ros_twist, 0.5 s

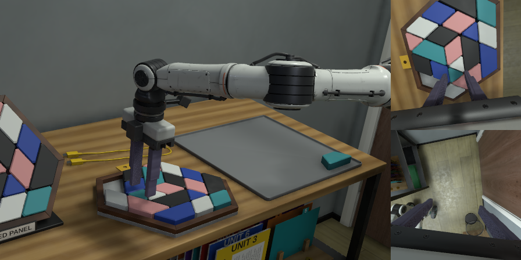R 483 -473 226, 0 0 -100, 0 -100 0, 128. L 248 717 58, 0 0 -100, -95 -32 0, 47. Base. Camera -821 1101 692, 83 -39 -39, -37 -92 11

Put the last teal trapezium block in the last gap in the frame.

right_twist: {linear: {x: 0.000, y: 0.000, z: 0.000}, angular: {x: 0.00, y: 0.00, z: 0.00}}
right_gripper: {position: 0.128}
left_twist: {linear: {x: 0.043, y: -0.163, z: 0.031}, angular: {x: 0.00, y: 0.00, z: 0.00}}
left_gripper: {position: 0.058}
cmd_vel: {linear: {x: 0.000, y: 0.000}, angular: {z: 0.000}}
